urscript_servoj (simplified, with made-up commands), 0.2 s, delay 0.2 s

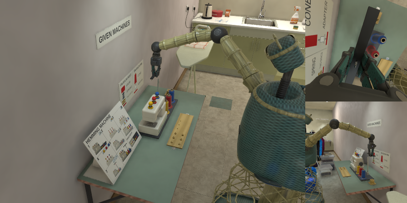R joints 134 37 13 69 -38 -67 91, 854 -575 1038, 1 0 -100, -100 6 -1, 21. Torso joints 609. Base. Camera 406 1213 1933, 21 -82 -54, -96 -26 2
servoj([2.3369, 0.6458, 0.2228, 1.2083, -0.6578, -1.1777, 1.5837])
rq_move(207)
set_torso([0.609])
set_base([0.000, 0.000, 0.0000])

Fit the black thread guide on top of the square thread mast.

servoj([2.3565, 0.6471, 0.2125, 1.2456, -0.6618, -1.1616, 1.5992])
rq_move(254)
set_base([0.000, 0.000, -0.0001])
